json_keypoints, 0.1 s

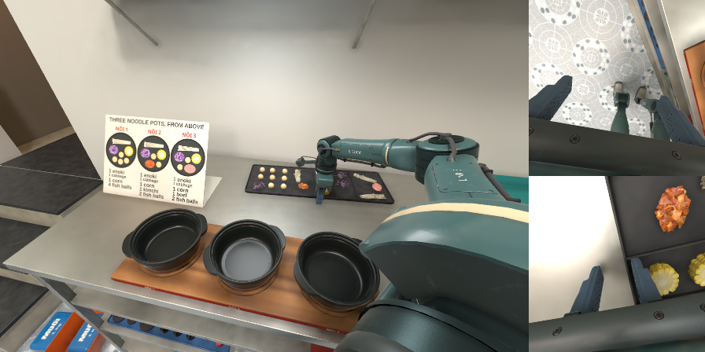R 439 -575 22, 3 -1 -100, 70 -71 3, 37. L 507 260 243, 0 0 -100, 0 -100 0, 110. Base. Head -38 35. Camera 97 -53 526, 65 -51 -57, -62 -79 0
{"right": {"points": [435.5, -574.4, 142.1, 418.8, -555.0, 21.4, 459.0, -596.0, 23.0]}, "left": {"points": [506.4, 260.6, 362.6, 506.6, 195.4, 242.7, 506.6, 325.4, 242.5]}, "base": [0.0, 0.0, 0.000], "head": [-0.665, 0.609]}

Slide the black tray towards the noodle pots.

{"right": {"points": [432.2, -569.3, 136.2, 413.9, -549.0, 15.9, 454.1, -589.2, 16.5]}, "left": {"points": [507.7, 259.3, 362.0, 507.7, 194.3, 242.0, 507.7, 324.3, 242.0]}, "base": [0.1, -0.1, 0.000]}
